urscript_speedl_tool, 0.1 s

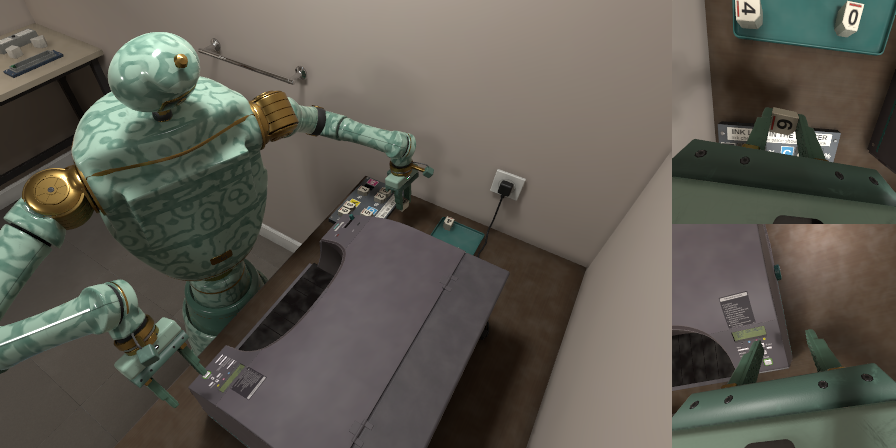R -292 771 305, 44 85 -29, -55 0 -83, 60. L 198 949 954, 13 98 -12, -66 0 -75, 33. Base. Camera 1041, -1 74 67, 100 2 0

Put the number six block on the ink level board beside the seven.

speedl(in_tool([0.000, 0.000, 0.000, 0.00, 0.00, 0.00]), a=5) # right
rq_move(117) # right
speedl(in_tool([-0.142, -0.046, -0.018, 0.25, -0.03, -1.43]), a=5) # left
rq_move(254) # left
set_base([0.000, 0.000, 0.00])
